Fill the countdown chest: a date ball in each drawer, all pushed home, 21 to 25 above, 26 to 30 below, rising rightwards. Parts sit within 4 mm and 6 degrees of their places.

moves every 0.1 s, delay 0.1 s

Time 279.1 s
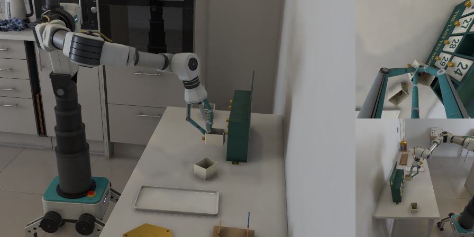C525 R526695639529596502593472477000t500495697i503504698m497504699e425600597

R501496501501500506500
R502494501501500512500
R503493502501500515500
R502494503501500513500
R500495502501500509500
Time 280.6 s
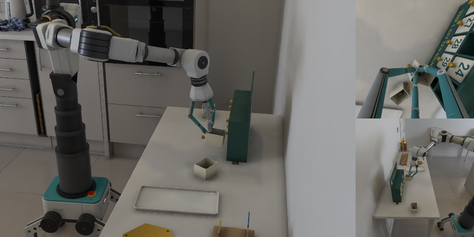C525 R526694638519598503596482477000t500495697i503504698m497504699e431597601

hold
hold
hold
hold
R500496501501501507500
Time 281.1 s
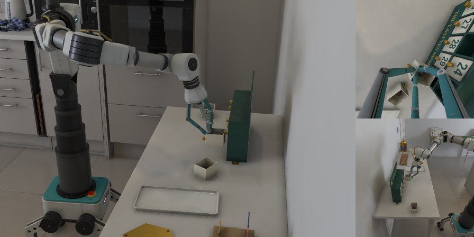C525 R526695639530595503593472477000t500495697i503504698m497504699e425599597

R502494501502501514500
R503493502502500516500
R502494503501500514500
R500495502501500509500
hold
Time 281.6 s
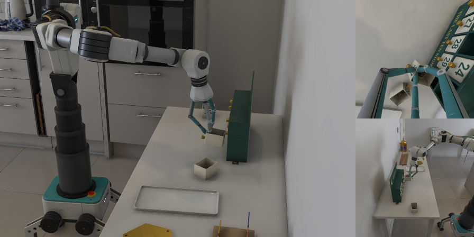C525 R526694639515599504596487476000t500495697i503504698m497504699e432597602

hold
hold
R499498502
hold
hold
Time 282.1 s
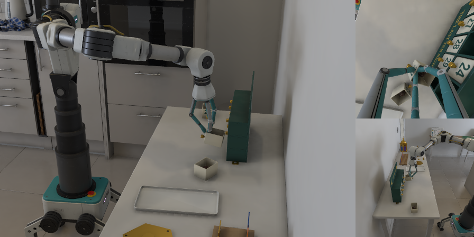C525 R526694639511599505597491476000t500495697i503504698m497504699e434597604

hold
R498499501499500496500
R497501501499500492500e488500490
R496503500498500486500
R495504500498500483500
R495503502499500486500
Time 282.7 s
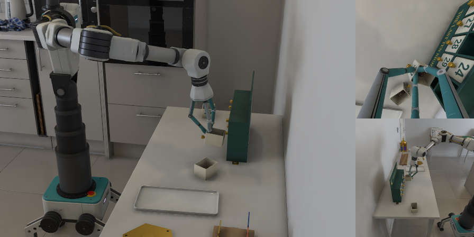C525 R526694638518598503596483476000t500495697i503504698m497504699e431597601

hold
hold
hold
hold
R501496501500500508500
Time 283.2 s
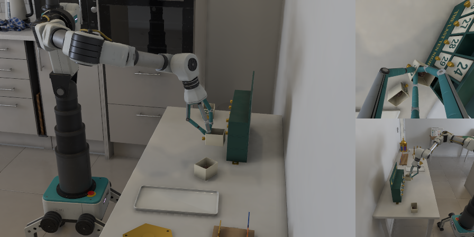C525 R526695639530595503593472476000t500495697i503504698m497504699e425599597

R503493501501500515500
R505491502501500520500
R504492503501500520500
R501493503501500515500
hold
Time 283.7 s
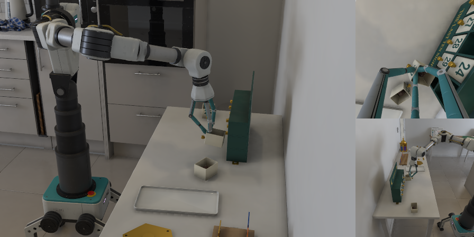C525 R526694638511599503597490476000t500495697i503504698m497504699e434597604

hold
hold
hold
hold
hold
hold
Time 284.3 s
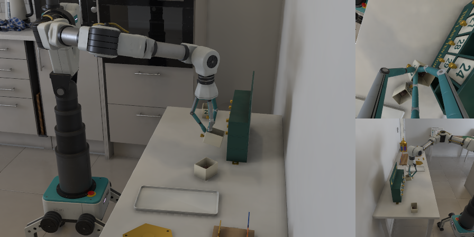C525 R526693639504600504597497476000t500495697i503504698m497504699e438596607

R499498502
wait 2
R499499501499500499500
R498500500499500493500
R496502500499500486500
R494504500499500480500
R493505501499500479500e466506473
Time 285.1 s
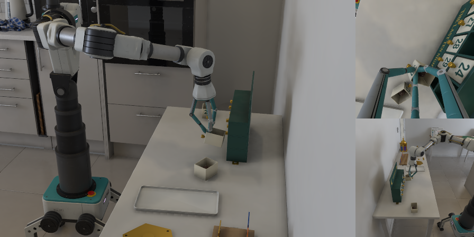C525 R526694639513599503596488476000t500495697i503504698m497504699e435596604

R495503503499500484500e475504481
Re487501491
hold
hold
hold
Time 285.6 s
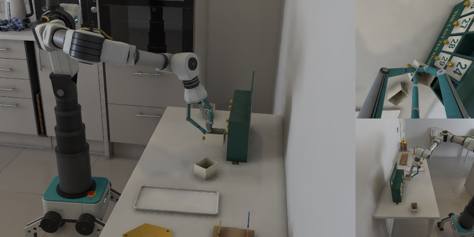C525 R526695639530595502593471476000t500495697i503504698m497504699e426598597

hold
hold
R500497500501500506500
R501495500502500512500
R503493500503500515500
R502494502503500513500
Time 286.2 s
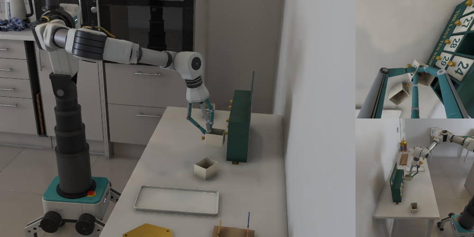C525 R526695638523597503595479476000t500495697i503504698m497504699e428597599

hold
R499497502501500504500
hold
R499498501
hold
